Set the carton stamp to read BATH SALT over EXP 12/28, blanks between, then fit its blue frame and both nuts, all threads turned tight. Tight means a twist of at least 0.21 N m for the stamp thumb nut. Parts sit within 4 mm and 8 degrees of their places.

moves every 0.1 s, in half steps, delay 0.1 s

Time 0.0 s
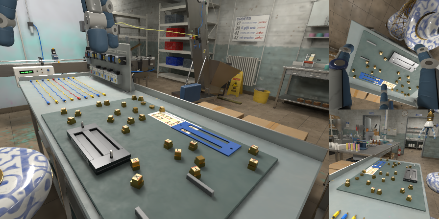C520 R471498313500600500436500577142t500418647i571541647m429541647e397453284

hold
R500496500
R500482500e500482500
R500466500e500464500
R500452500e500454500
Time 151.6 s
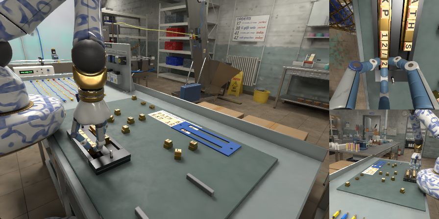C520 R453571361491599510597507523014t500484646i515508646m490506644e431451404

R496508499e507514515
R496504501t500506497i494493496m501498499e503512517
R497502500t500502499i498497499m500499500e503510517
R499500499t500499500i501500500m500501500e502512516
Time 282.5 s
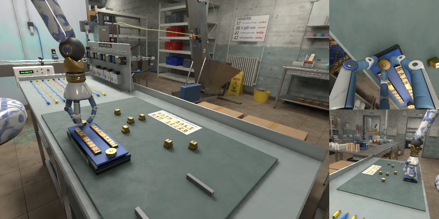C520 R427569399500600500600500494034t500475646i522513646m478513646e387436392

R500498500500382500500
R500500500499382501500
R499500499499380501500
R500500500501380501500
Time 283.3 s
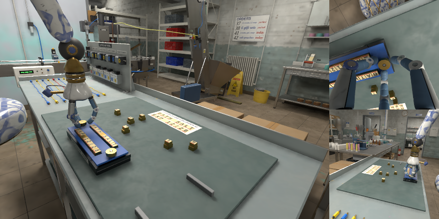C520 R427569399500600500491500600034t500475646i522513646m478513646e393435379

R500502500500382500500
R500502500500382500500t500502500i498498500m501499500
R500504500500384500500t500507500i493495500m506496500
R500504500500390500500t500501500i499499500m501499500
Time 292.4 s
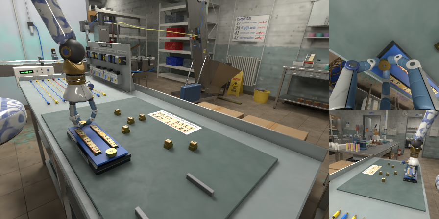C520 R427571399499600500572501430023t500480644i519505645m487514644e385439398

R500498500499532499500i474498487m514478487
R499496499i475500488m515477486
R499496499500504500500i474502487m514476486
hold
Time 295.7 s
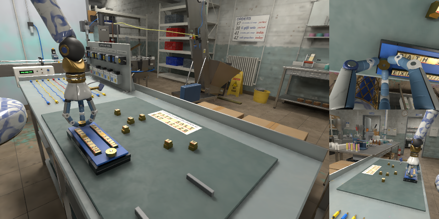C520 R427569399500600500538500407026t500479644i519507644m482513645e382439401

R527476470499492501500t500499501i502502501m499500500
R550488446499488501500t500497502i504503502m497500501
R567496426500484500500t500497502i504504502
R581500411500480500500t500497502i503504502m497500501e565520474
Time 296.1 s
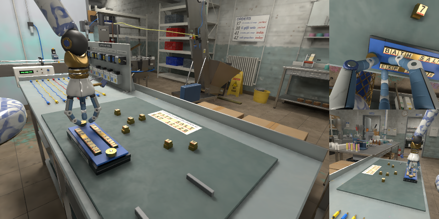C520 R436565389500600500545500411031t500476646i520510645m480513646e387438396

R587502403500476500500t500498501e573528471
R589506400500476500500
R589508400499476499500
R581510409499480499500m499500500
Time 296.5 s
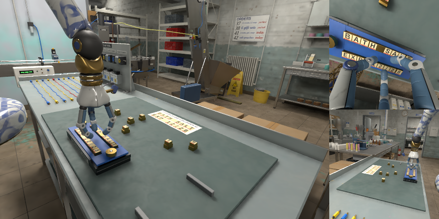C520 R455566369499600500560501420034t500474647i522512646m478513646e402444388

R568510424499482499500
R550506446499488499500
R531504466500492497500
R514502486
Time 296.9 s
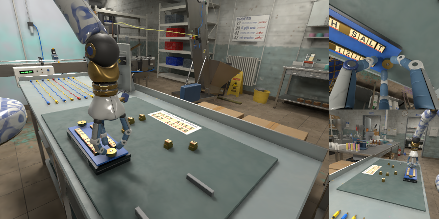C520 R466567356499600500567500426035t500474647i522512646m478513646e412450382

R504500496
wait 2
R500502500
R499506499
R499512499
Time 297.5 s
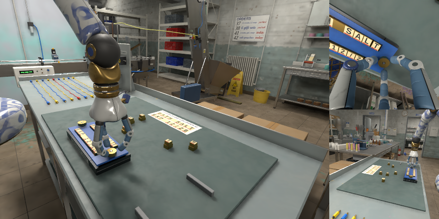C520 R467568356500600500567500426035t500474647i522512646m478513646e412450381

R500514500
R500512500
R500508500
hold
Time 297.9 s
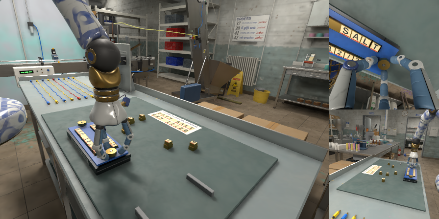C520 R467570356500600500567500426035t500474647i522512646m478513646e413452381

hold
Rt500503500i498499500m502499500
Rt500508500i493496500m507496500
Rt500512500i490494500m510494500
Rt500502499i498499499m502499499
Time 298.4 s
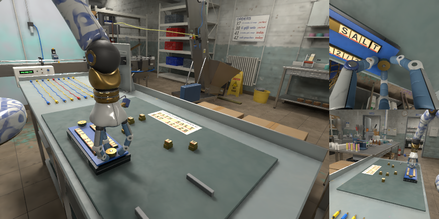C520 R467571356500600500567500426027t500479647i519511647m481511647e413452381

Rt500507495i491495494m509495494
R500502500t500515491i481489487m518489488
Rt500520489i476486484m524486484
hold
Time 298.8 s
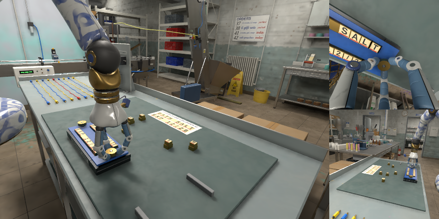C520 R467571356500600500567500426022t500481645i516510645m484510645e413452381

Ri478486486m522486486
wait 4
R499496501
hold
hold
R499496501500510500500i479485486
R499496501500522500500
R499496501500544500500
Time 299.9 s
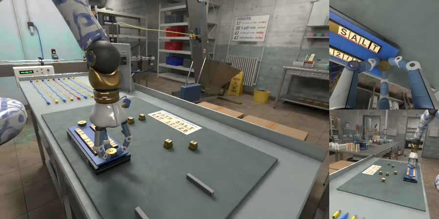C520 R467571356500600500562500421022t500481645i517509645m484511645e413452382

R499496501500564500500m520484486
R500496503500576500500
R501496501500576500500i474490485m516480487
R503496503500560500500i473493485m513477487
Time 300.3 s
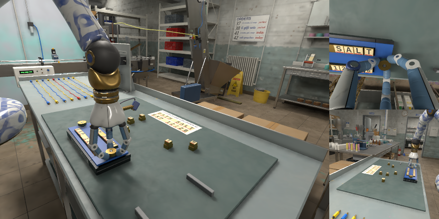C520 R467571356500600500519500402023t500481645i519503645m488516645e414454386

R500496500500538500500i473496486m513474486
R499496501499518499500i475499487m514472485
R497496500499508499500
Rt500517491i473500486m515474484
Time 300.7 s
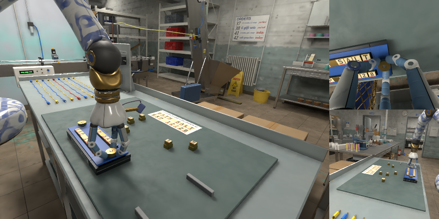C520 R467571356500600499502499400021t500482645i518502645m486513645e414455388

Ri473501486m516474484
Ri472502486m515474484
R500496500500506500500
R499496499500514500500t501517491i472504486m516474484
R497496500501524499500
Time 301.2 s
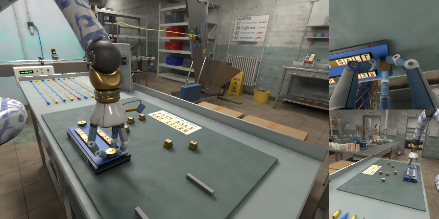C520 R467571356500600499499499400021t500482645i518502645m484512645e414455388

R497496500501532499500t501517491i471505486m516473483
R497496500500530500500
R497496500500522500500t501517491i471507486
hold
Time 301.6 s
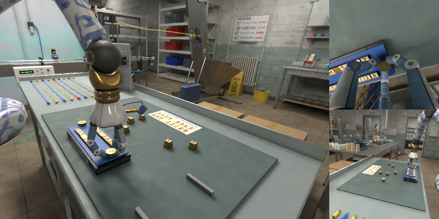C520 R467571356500600500481500402021t500482645i518502645m484512645e414456390

Rt501516492i470508486m516472483
hold
hold
R497498500t501508497i485499494m510485493
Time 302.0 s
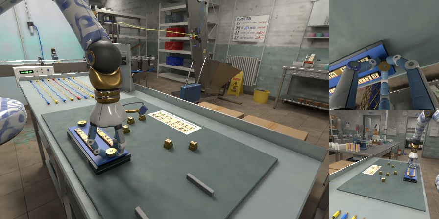C520 R467571356500600500479500402021t500482645i517504645m483511646e414456390

Rt500501500i500499500m501501500
Rt500499500i501500500m500501500
Rt500499499i501501500m499501500
Rt500498499i500502499m498500499
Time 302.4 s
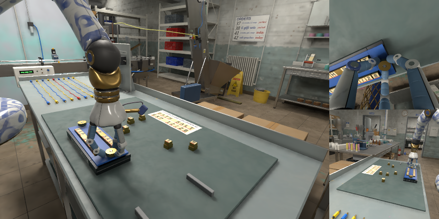C520 R467571356500600500478500402027t500480645i521504645m481513646e414456390

Ri500502499
Rm498500500
Rm499500500
hold
Rm501500500
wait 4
Ri499501500
R500500500
hold
Ri499500500
hold
Rt500497500i501502500m497501500
R500488500t500495501i503506501m496501501
R500472500i503508502m496501501
